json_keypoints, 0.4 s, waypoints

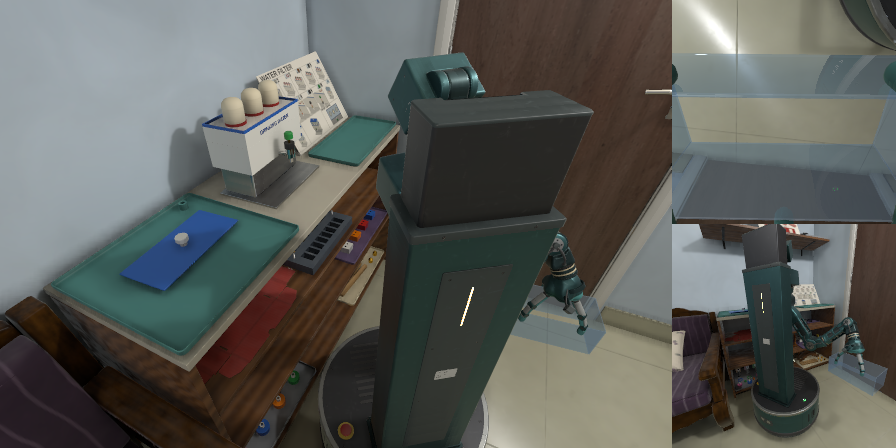R 40 -439 509, 0 0 -100, 84 54 0, 148, tips 0 -88 149, 73 42 151, -87 50 142. Base. Camera -527 270 1362, 79 -11 -61, -15 -99 -2
{"arm": {"points": [39.5, -438.3, 629.4, -30.8, -484.1, 509.4, 110.3, -393.3, 509.3], "thumb": [0.0, -87.9, 148.6], "index": [73.4, 42.4, 150.9], "middle": [-86.8, 50.1, 142.4]}, "base": [0.0, 0.0, 0.000]}

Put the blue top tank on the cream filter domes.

{"arm": {"points": [39.6, -437.9, 669.4, -30.4, -484.8, 549.6, 109.8, -392.6, 549.2], "thumb": [0.0, -85.5, 149.4], "index": [61.9, 36.0, 155.5], "middle": [-72.7, 41.8, 149.8]}}
